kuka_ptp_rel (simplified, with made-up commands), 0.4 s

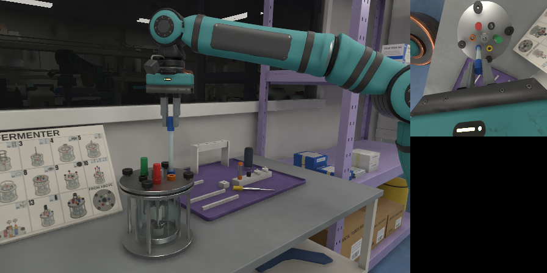R joints -40 15 65 0 100 87, 627 470 1114, 0 0 -100, 74 67 0, 17. Base. Camera 18 842 1212, 77 -61 -19, -62 -78 2

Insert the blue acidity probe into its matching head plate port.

PTP_REL {A1 0.01, A2 -1.13, A3 7.30, A4 0.00, A5 -6.16, A6 -0.02}
GRIP(0.0)
